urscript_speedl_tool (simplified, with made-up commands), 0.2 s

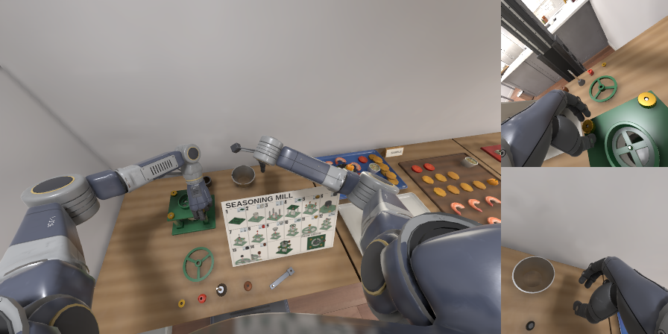R 55 539 430, 0 100 0, 20 0 98, 32, tips 15 23 124, 24 70 125, 6 70 126, -10 40 66, -21 39 60. L -197 625 271, -1 100 0, -29 0 96, 30, tips 15 -24 124, 24 -69 126, 7 -69 125, -10 -41 59, -21 -40 53. Base. Camera 761, 0 79 62, 100 0 0

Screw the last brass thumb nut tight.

right: speedl(in_tool([0.002, -0.001, 0.000, 0.00, 0.00, 0.00]), a=5)
right: rq_move(171)
right: set_thumb([0.000, 0.000, 0.000])
right: set_index([0.000, 0.000, 0.000])
right: set_middle([0.000, 0.000, 0.000])
right: set_ring([0.000, 0.000, 0.000])
right: set_little([0.000, 0.000, 0.000])
left: speedl(in_tool([0.004, 0.003, -0.002, 0.01, 0.02, -1.86]), a=5)
left: rq_move(172)
left: set_thumb([0.000, -0.006, 0.004])
left: set_index([0.000, 0.000, 0.000])
left: set_middle([0.000, 0.000, 0.000])
left: set_ring([0.000, 0.000, 0.000])
left: set_little([0.000, 0.000, 0.000])
set_base([0.000, 0.000, 0.00])
